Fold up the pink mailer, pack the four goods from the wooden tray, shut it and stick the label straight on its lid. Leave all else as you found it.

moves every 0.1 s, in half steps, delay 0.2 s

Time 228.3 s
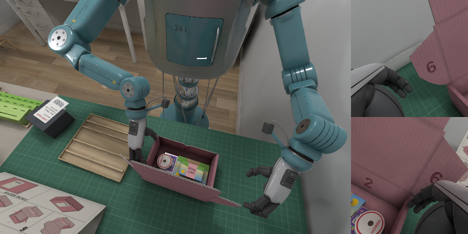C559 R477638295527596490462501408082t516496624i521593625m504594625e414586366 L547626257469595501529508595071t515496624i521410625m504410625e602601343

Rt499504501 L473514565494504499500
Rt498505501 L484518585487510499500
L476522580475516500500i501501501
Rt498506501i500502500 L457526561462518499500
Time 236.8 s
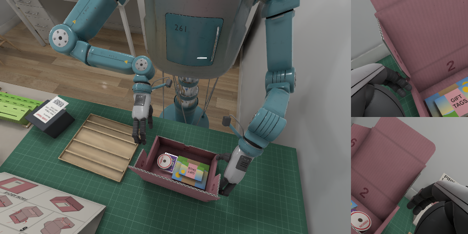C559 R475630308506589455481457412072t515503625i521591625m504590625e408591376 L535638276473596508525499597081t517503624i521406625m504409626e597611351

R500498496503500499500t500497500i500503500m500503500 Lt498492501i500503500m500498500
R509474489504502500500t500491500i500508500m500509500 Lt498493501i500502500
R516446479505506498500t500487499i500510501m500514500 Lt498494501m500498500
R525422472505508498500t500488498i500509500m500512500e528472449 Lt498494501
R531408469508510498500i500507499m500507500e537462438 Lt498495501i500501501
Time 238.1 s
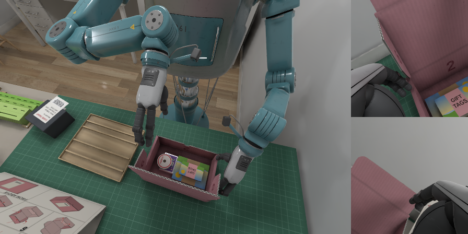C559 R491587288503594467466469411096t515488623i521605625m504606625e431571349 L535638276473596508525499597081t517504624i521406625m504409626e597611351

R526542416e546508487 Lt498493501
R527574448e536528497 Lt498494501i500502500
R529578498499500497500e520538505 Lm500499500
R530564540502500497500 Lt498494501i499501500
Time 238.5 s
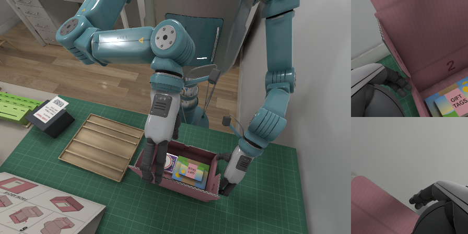C559 R497594272502594467466470411096t515488623i521605625m504606625e441571346 L535638276473596508525499597082t518504624i522406626m504407625e597611351

R532536573505498498500 Lt498495501
R533516592508498498500
R532514598514498496500e503520506
R531522597516498495500e506520506
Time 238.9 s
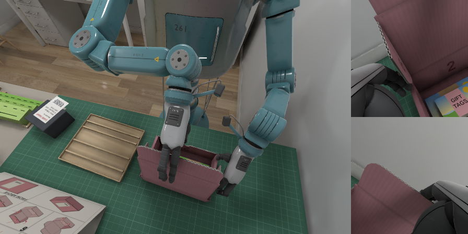C559 R503602283504595469466473410096t515488623i521605624m504606625e442578347 L535638276473596508525499597083t517504624i521406625m504407625e597611351

R530536594519498495500i500501500e510526508 Lt498493501
R530548590522498494500e507514504 Li500501500
R526564581522496494500i500501500e500502500
R523574570524496495500e499514506
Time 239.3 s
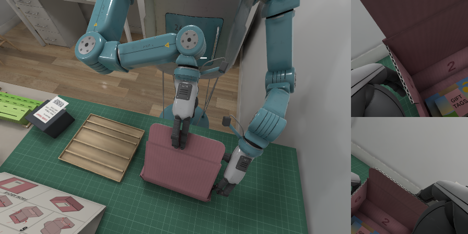C559 R511609307509598483467487407096t515488623i521606624m504608625e444582349 L535638276473596508525499597083t517504624i521406625m504407625e597611351

R518586558524496493500i500499500m500497500e499538518
R515594547523498492500e498548524 Lt498494501
R510594535519498495500m500496501
R507584524514498496500 Lt498495501
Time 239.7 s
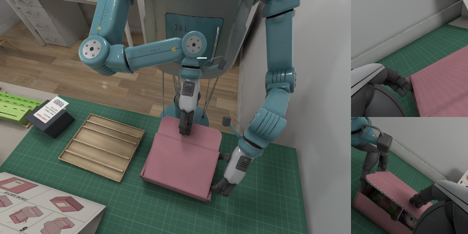C559 R515624320514599497469501405096t515488623i521603625m504608625e443588352 L535638276473596508525499597083t517504624i522406625m504407625e597611351

R505570516 Li500500501
R502556508504500497500
R498548495 Lt498494501i500501500
R492542477m500497501 Lt498491501i499504500m500501500
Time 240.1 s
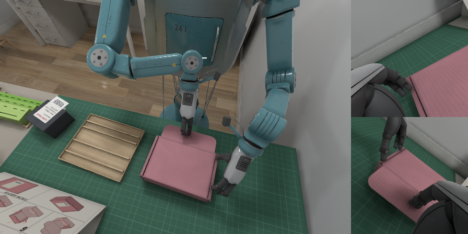C559 R516639326516599504470508405096t515488623i521601626m504608625e443595356 L535638276473596508525499597083t517504624i521406626m504407625e597611351

R492528477 Lt498486501i499507500m500503500
Rm500502500
Ri500505498m500505500 Lt498488501i500505501m500501500
Ri500506498m500506500 Lt498491501i500504501m500499500
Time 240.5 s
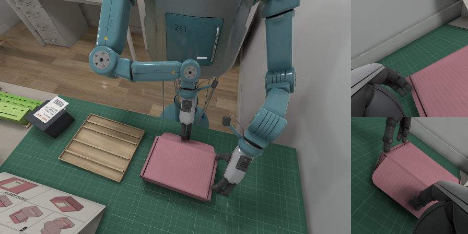C559 R516645324516599504470509405096t515488623i521601626m504601626e443597357 L535638276473596508525499597081t517503624i521406625m504409625e597611351

Ri501507498m500507500 Lt498493501i500503501m500498500
R497502494m500508499 Lt498494501i500502500
R499484502i501506498m500508499e499490493 Lt498495501i500501500
R502460505i500506498e501482487 Lm500499500
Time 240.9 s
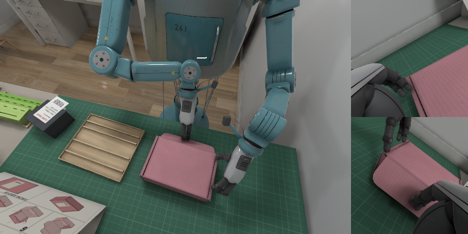C559 R516645324516599504470509405096t515488623i521604625m504603626e443597357 L535638276473596508525499597081t517503624i521406626m504408625e597611351

R500436496497500501500i500503499m499507499e502472480
R495418476492502502500i500498501
R488412459488502505500i500497501m500503499 Lt498492501i500501500
R485412448485502506500m500501499 Lt498491501i499502500m500501500
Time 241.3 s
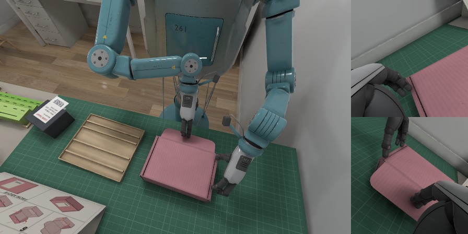C559 R516636325516599503470508405096t515488623i521609623m504609625e443592353 L535638276473596508525499597082t517504624i521407626m504407625e597611351

R481420436488502505500m500499499
R478432428m500497500e490450481
R475454429511500497500m500496501e484456487 Lt498493501
R479472440525500491500 Lt498494501i500501501m500499500
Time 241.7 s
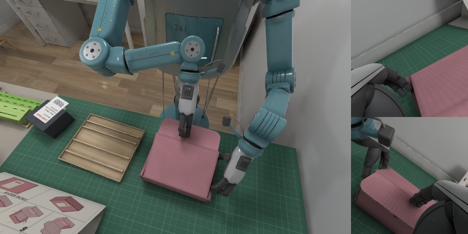C559 R512618313512599494468498405096t515488623i521606624m504610624e442582349 L535638276473596508525499597082t517504624i521406625m504408625e597611351

R485488464521500491500
R494498485509498496500 Lt498495500
Lt498492501i500501500
Lt498488501i500504500m500502500
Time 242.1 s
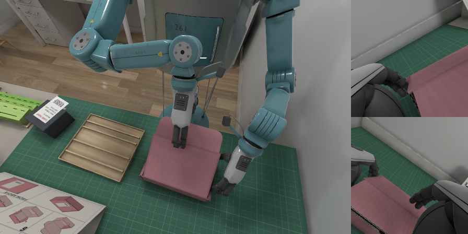C559 R509612304517598507468512406096t515488623i521606624m504606625e441578348 L535638276473596508525499597082t518504624i521407626m504407625e597611351

R501504494500498500500 Lt498490501i500503500m500501500
R504516484503484495500 Lt498492501i499502500
R507526472508470490500 Lt498493501i499501500m500499500
R502530467509472491500 Lt498494501
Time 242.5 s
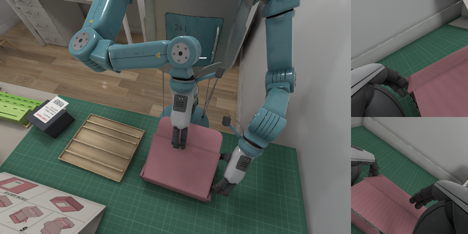C559 R509613303518598509474513404096t515488623i521606624m504606625e440578348 L535638276473596508525499597081t518504624i522406625m504408625e597611351

R499526469505480496500
R500524479496490500500 Lt498495501m500499500
R500524488484498505500 Li500500501
R498526492475500509500
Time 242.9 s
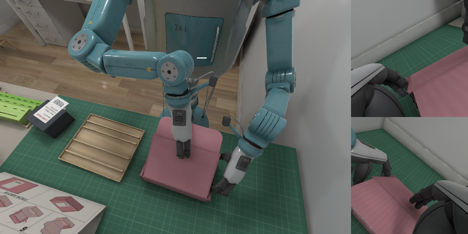C559 R510618298519597515489517402096t515488623i521606624m504606625e439580349 L535638276473596508525499597082t517504624i521407625m504407625e597611351

R498528492469500510500t500503501
R497530489467500509500t500505502 Lt498493501i500502500m500501500
R498530487469496510500t499507502 Lt498489501i500504500m500502500
R498528483474492510500t499509503e494510506 Lt498487501i500505500
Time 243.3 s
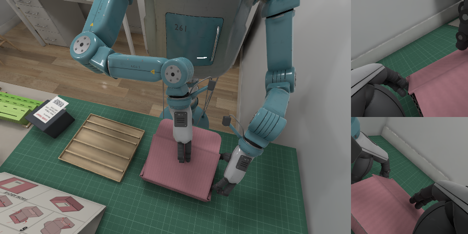C559 R510623296513599494489495401096t516482621i521606624m504606625e438584351 L535638276473596508525499597082t517503624i521407626m504407625e597611351

R500528479476488510500t499511504e494506503 Lt498488501
R501524478478482511500t499512504 Lt498491501i499504500
R505518478480476512500t499510503 Lt498493501i499503500m500499500
R507512479482474511500t499509502 Lt498494501i499502500
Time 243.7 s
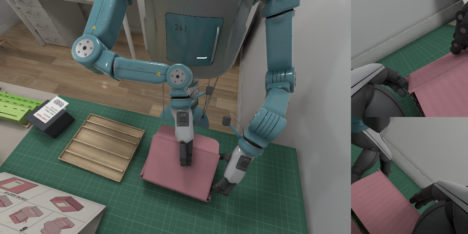C559 R510628293506597477500477403096t515486622i521606624m504606625e437586352 L535638276473596508525499597081t517503624i522406625m504408625e597611351

R508510482484472512500t499507502
R510508483485472515500 Lt498495501i500501501m500499500
R510506483484472516500i500498501
R510504483484474516500 Lm500499500
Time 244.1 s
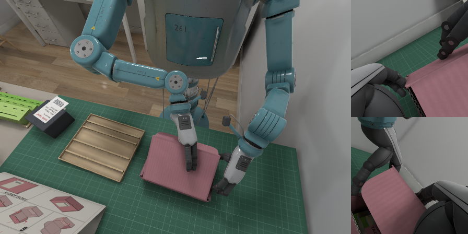C559 R511630290504595468519467407096t515489623i521607624m504606625e435585353 L535638276473596508525499597082t517504624i521406625m504408625e597611351

R509506484488474514500t500505501e496484495 Lt498494501i500501500
R508514493502480505500t500504501i501497501e496482495 Lt498490501i500503500m500501500
R509524500520486497500t500504501 Lt498488501i500504500m500502500
R507528504537492491500t499504501i503495502
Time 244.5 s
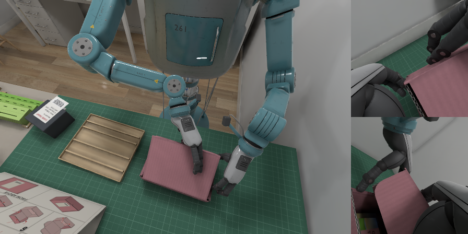C559 R513631288501592460539463416096t516489623i519608623m504606625e434583352 L535638276473596508525499597082t517504624i521407626m504407625e597611351

R506526506546496487500t498504501 Lt498490501i500504501
R507520513545498486500t497503501i503494502 Lt498492501i499503501m500499500
R510516524541500488500i502495501 Lt498493501i499502500
R511512529535500490500t500497499i502496501 Lt498494501
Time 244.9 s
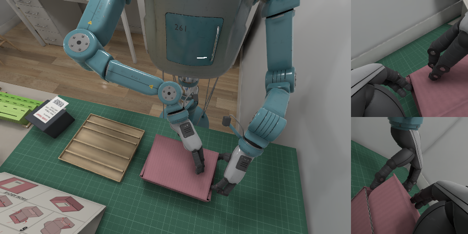C559 R514635290509598483540480410096t516491624i521606624m504606625e434579351 L535638276473596508525499597081t518503624i522406626m504408625e597611351

R511512529530500492500t500496499 Lt498495501i500501500m500499500
R506518517522500494500i499502500e502496497
R503522504t500498499i498504499e506500497 Lm500499500
R499516497505500498500m501497501 Li499500500
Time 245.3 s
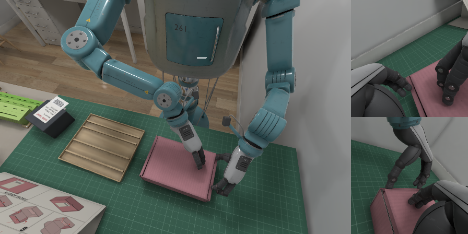C559 R517638298517598507539500408096t515489623i523603625m504608625e435578350 L535638276473596508525499597082t518504624i522406625m504407625e597611351

Lt498494500i499501500
Lt498493501i499502501m500501500
hold
Rm500497501 Lt498494501i500502500
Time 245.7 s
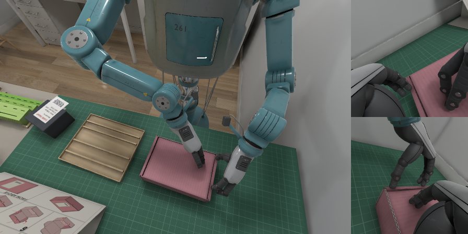C559 R517638298519598507539499408096t515488623i521604625m504607625e434578350 L535638276473596508525499597082t517503624i521406626m504407625e597611351

hold
Rm500497502 Lt498492501i500503500
Rm500497502 Lt498493501
Lt498494501i499502501m500499500
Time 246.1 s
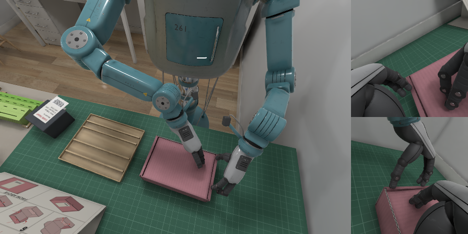C559 R517638297519598506539499408096t515488623i521604625m504607625e434578350 L535638276473596508525499597081t517503624i522406625m504407625e597611351

R500516500 Lt498495500i499501500
hold
Rm500496502 Lt498494501
Lt498495501
R500516500
Lt498496501
hold
hold
hold
hold
hold
hold
hold
hold
Rm500497501
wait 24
Rm499497502
hold
hold
hold
hold
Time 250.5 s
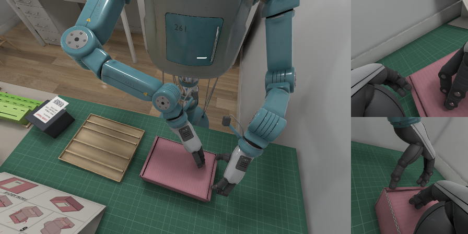C559 R517638297519598506539498408096t515488623i521604625m504607625e434578350 L535638276473596508525499597082t517503624i521406625m504407625e597611351

Rm500498501
hold
hold
hold
Rm501498501
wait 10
Rm500498501
hold
hold
hold
hold
hold
Rm499497501
hold
hold
hold
hold
hold
hold
Rm500497501
hold
hold
hold
Rm500497502
hold
hold
hold
hold
hold
Rm501497501
hold
hold
hold
Rm500497502 Lt498495500
hold
hold
hold
Lt498496501
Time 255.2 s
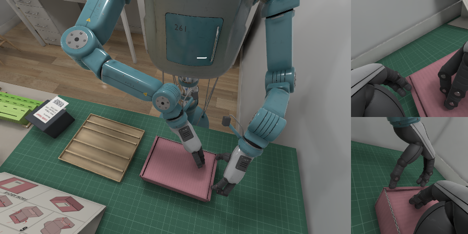C559 R517638297519598506539498408096t515488623i521604625m504606626e434578350 L535638276473596508525499597082t517503624i521406625m504407625e597611351

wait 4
Lt498497500
Rm500498501 Lm500499500
R499514502 L499534506i500500501
R494492506 L499524506t498498501i500499500m500498500
R487464511t500508502i500498501m500496501 L500512504t498500501i500497500m500497500
R457446508498506503500t500514502i500492501m500492500 L500498504t498502501i500496500m500496500
R422452509491516504500t500517501i500489500m500490499 L498486503498502499500t498497500i500502500m500502500
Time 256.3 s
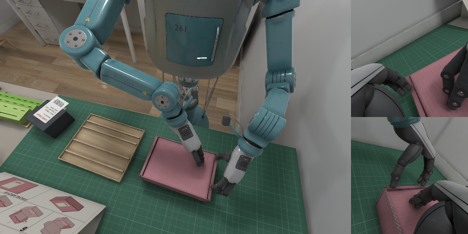C559 R516635299518598508539501408096t515490623i521604625m504605626e432576350 L535638276473596509525498597082t517502624i521405625m504405625e597611351

R399466508484520505500t500512500i500489500m500491499e421482539 L492480502496516495500t499491500i500510500m500509500
R392478504484522505500t500511500i500490500m500489500e421488547 L487480499494532490500t500490500i500511500m500512500
R391486503484524505500t500512500i500489500m500488500e427494553 L483484497496544486500t500490500i500511500m500512500
R391488503483524506500t500515500i500490500m500488500e431498558 L481482496496550486500t500491500i500511500m500512500
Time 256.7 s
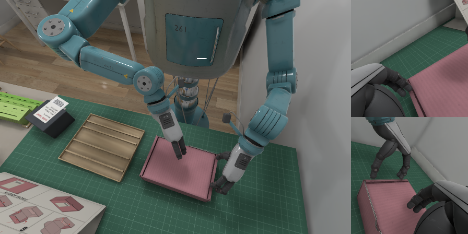C559 R493626300515599494524491403064t515509624i521587626m504590626e416572358 L533635276480597510540499592066t516494625i521413626m504413625e598609348

R390488505481524505500i500490500m500488500e436496561 L480482498494552485500t500491500i500511500m500512500
R391488506481524505500t500509500i500489500m500488500 L479482500494552485500t500491500i500505500m500505500
R393490507483522506500t500502500i500488500m500487500 L479482500494552485500t500491500i500506500m500505500
R392490509483522506500t500502500i500494500m500494500 L479484500497552485500t500491499i500509499m500505499
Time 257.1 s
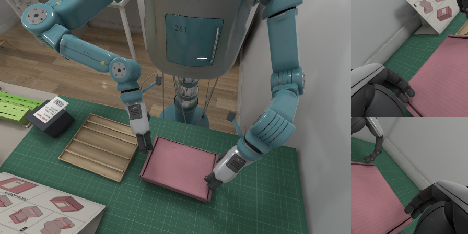C559 R472624300510597480509479403039t515522625i521576626m504576626e402571371 L530631276493599511568496573045t515485625i521424626m504425626e595602340

R393490516482524504500t500503500i500496500m500495500 L479484500497552485500t500500499i500502500m500502500
R394490526482524504500t501506499i500495499m500498499e459490578 L479482500494552485500t500499500i500499500
R397492537483524506500t500501500i500498500m500498500e462484580 L481484501494550485500t500501500m500499500
R401494546483524506500t500501500 L484486500496544486500
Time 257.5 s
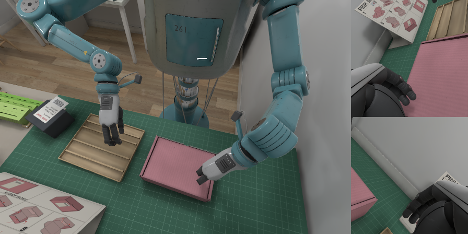C559 R449621303502594466493466406027t515526624i521567626m504568625e392570387 L526627276508599508590489543036t515479624i521428625m504428625e589594333

R407496556484522505500t500499500 L491492500498526492500
R410496562484520505500 L496498500499510497500
R414496569484520505500
R416498572484520505500
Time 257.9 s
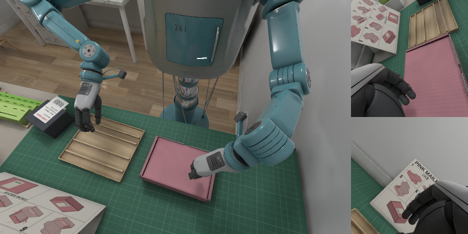C559 R428619314492589455480454413026t515526624i521567626m504567626e386567406 L524625276516599503596484523037t516479624i521427625m504427625e585589330

R418498573485520506500
R416500572485520506500
R416500572485522503500
R417498571485522503500
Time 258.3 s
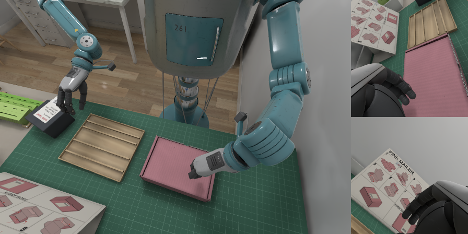C559 R407619332480582446468443424026t515526624i521567626m504567626e385558424 L524625276515599504596484523037t516479624i521427625m504427625e584589330

R417498571485520506500e509464553
R416500572485520506500e512470548
R419504572484520505500
R425514568485520503500
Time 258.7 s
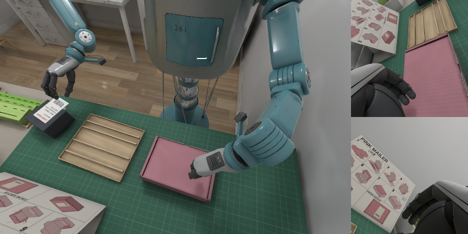C559 R389618347469575441460434437026t515526624i521567626m504567626e387550436 L524625276515599504596484523037t516479624i521427625m504427625e585590330

R454538550492514502500
R485556526
R501544510
R501518503500500500500
